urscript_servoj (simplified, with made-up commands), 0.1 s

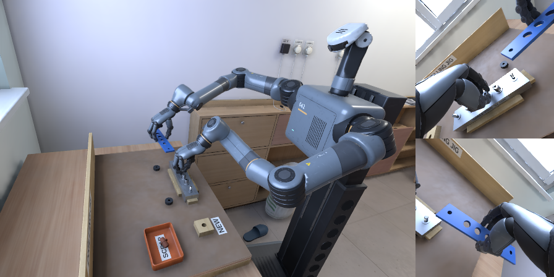R joints 62 76 -70 103 68 -44 34, 658 -267 137, 1 1 -100, 96 29 1, 36, tips 16 20 123, 26 73 125, 6 73 124, -14 43 56. L joints 62 22 -73 96 23 -91 94, 580 -74 92, 7 1 -100, -98 -17 -7, 5, tips 17 -38 122, 25 -61 124, 6 -59 124, -14 -43 56. Torso joints 693. Base. Camera 711 678 637, -25 -85 -46, -97 22 12
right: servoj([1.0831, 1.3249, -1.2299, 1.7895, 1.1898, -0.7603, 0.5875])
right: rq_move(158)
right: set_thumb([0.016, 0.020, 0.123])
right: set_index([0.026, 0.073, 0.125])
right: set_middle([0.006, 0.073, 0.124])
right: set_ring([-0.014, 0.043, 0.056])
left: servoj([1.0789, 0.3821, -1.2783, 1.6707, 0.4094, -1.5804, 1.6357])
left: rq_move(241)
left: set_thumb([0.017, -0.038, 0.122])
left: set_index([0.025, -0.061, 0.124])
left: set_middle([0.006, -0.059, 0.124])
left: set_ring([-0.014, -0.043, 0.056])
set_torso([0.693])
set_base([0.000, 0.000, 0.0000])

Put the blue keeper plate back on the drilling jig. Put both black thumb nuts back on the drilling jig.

right: servoj([1.0846, 1.3244, -1.2295, 1.7884, 1.1917, -0.7618, 0.5862])
right: rq_move(197)
right: set_thumb([0.018, 0.035, 0.120])
right: set_index([0.025, 0.065, 0.123])
right: set_middle([0.006, 0.067, 0.122])
left: servoj([1.0780, 0.3814, -1.2768, 1.6691, 0.4134, -1.5790, 1.6331])
left: rq_move(239)
left: set_thumb([0.017, -0.037, 0.122])
left: set_index([0.025, -0.062, 0.124])
left: set_middle([0.006, -0.060, 0.124])
left: set_ring([-0.013, -0.043, 0.056])
set_base([0.000, 0.000, -0.0003])
